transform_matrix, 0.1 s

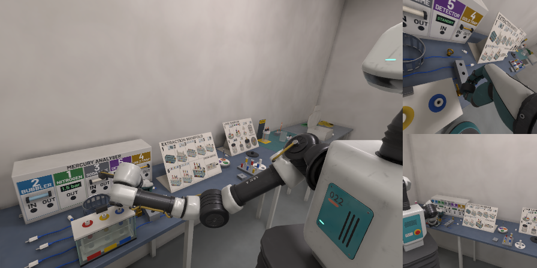R 507 -448 144, 1 0 -100, -29 -96 0, 14, tips 15 32 124, 23 60 124, 6 62 125, -10 42 56, -22 41 52. Base. Camera 398 223 685, -19 -93 -33, -98 17 7
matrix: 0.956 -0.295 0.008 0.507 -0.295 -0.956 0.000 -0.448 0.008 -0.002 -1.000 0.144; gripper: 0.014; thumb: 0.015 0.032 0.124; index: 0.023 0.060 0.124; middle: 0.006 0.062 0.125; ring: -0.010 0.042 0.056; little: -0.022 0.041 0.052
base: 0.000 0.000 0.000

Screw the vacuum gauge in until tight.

matrix: 0.770 -0.638 -0.001 0.506 -0.638 -0.770 0.002 -0.450 -0.002 -0.001 -1.000 0.145; gripper: 0.000; thumb: 0.019 0.064 0.110; index: 0.021 0.047 0.119; middle: 0.005 0.046 0.117; ring: -0.011 0.043 0.056; little: -0.022 0.042 0.051
